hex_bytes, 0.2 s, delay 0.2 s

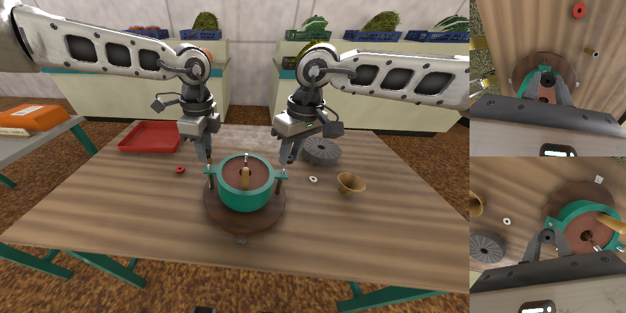R 140 269 303, 0 100 0, -88 0 -47, 28. L -80 271 324, 0 100 0, 25 0 97, 28. Base. Head 3 41. Camera 438, 0 66 75, 100 0 0

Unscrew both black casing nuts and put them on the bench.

7BF76087E7FF8029C2FFF8908528BC8067FD9A6FF3800800800800800
